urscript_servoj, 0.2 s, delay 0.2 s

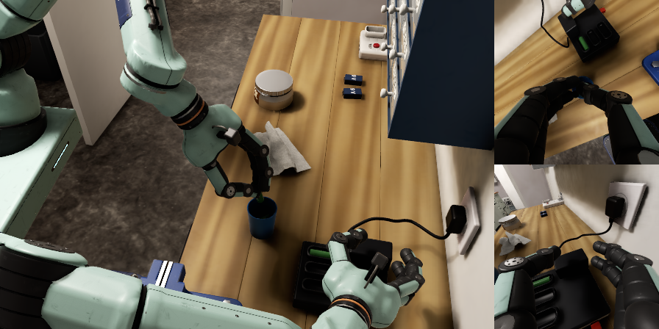R joints 13 70 14 43 21 70 -20, 873 -87 105, 32 87 -37, 89 -41 -19, 56, tips 0 -40 177, 15 38 178, -15 38 178. L joints -1 40 39 110 -105 63 132, 647 7 136, 56 -1 -83, -43 -85 -29, 0, tips 0 10 177, 15 -3 176, -15 -16 179. Torso joints 531. Camera 727 -585 805, -11 69 -72, 99 15 -1
servoj([0.2334, 1.2218, 0.2492, 0.7471, 0.3711, 1.2270, -0.3548]) # right
rq_move(162) # right
set_thumb([0.000, -0.040, 0.177]) # right
set_index([0.015, 0.038, 0.178]) # right
set_middle([-0.015, 0.038, 0.178]) # right
servoj([-0.0139, 0.7067, 0.6748, 1.9206, -1.8316, 1.0913, 2.3077]) # left
rq_move(255) # left
set_thumb([0.000, 0.010, 0.177]) # left
set_index([0.015, -0.003, 0.176]) # left
set_middle([-0.015, -0.016, 0.179]) # left
set_torso([0.531])

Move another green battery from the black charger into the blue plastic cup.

servoj([0.2334, 1.2228, 0.2492, 0.7457, 0.3709, 1.2275, -0.3550]) # right
rq_move(161) # right
set_middle([-0.015, 0.039, 0.178]) # right
servoj([-0.0182, 0.7481, 0.6438, 1.9447, -1.9011, 1.0697, 2.3865]) # left
set_thumb([0.000, 0.009, 0.176]) # left
set_index([0.015, -0.003, 0.175]) # left
set_middle([-0.015, -0.013, 0.178]) # left
